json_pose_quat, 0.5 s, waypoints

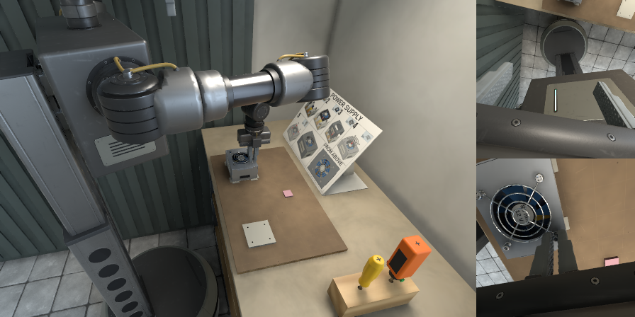R 463 -75 98, 0 0 -100, 94 -34 0, 8. L 270 59 593, 0 0 -100, -35 -94 0, 110. Base. Camera 1 -700 703, 42 66 -62, 85 -53 1
{"right": {"position": [0.463, -0.075, 0.098], "rotation": [0.000, -0.818, -0.575, 0.001], "gripper": 0.008}, "left": {"position": [0.270, 0.059, 0.593], "rotation": [0.001, -0.984, 0.179, 0.002], "gripper": 0.110}, "base": [0.000, 0.000, 0.000]}

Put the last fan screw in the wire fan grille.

{"right": {"position": [0.463, -0.075, 0.093], "gripper": 0.005}, "base": [0.000, 0.000, -0.001]}
